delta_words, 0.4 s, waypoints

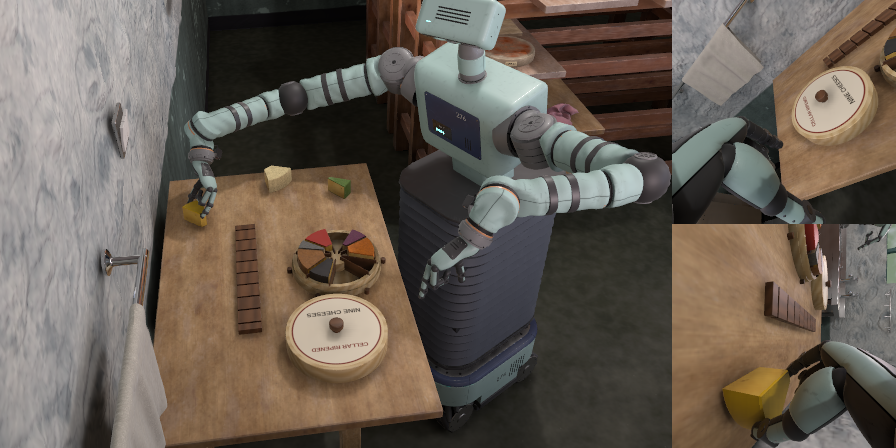R -373 1025 1362, -47 81 -35, 61 0 -80, 37, tips 12 6 105, 12 74 105, 5 36 57. L 186 902 936, 0 100 0, 89 0 46, 55, tips 13 6 104, 13 -85 105, 6 -37 62. Base. Camera 1098, -1 62 78, 100 2 0

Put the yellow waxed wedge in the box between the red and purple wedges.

R right 85 up 49 near 27 cw 10 close 15t500513500i501487500m500500497 L right 1 up 1 away 1 open 1t500501500i500500500m500500500 B500500500
